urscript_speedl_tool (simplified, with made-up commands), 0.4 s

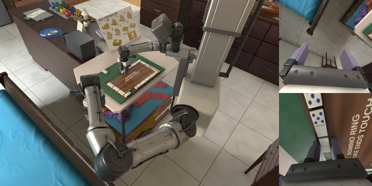R -90 982 1203, 0 100 0, 75 0 -66, 36. L -179 707 565, 0 100 0, 32 0 95, 94. Base. Camera 1010, 2 72 70, 100 -3 0

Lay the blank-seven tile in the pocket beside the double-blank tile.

right: speedl(in_tool([0.040, -0.020, -0.053, 0.00, 0.00, -0.14]), a=5)
right: rq_move(158)
left: speedl(in_tool([0.000, 0.000, 0.000, 0.00, 0.00, 0.00]), a=5)
left: rq_move(0)
set_base([0.000, 0.000, 0.000])
